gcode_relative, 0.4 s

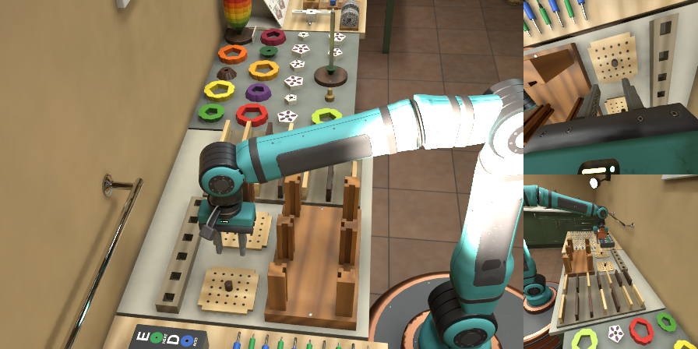R 595 -118 939, 0 0 -100, 91 -40 0, 40. Camera 723 760 1928, -17 -73 -66, -96 27 -5

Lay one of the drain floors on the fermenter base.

G91 G1 X9.4 Y2.6 Z-58.4
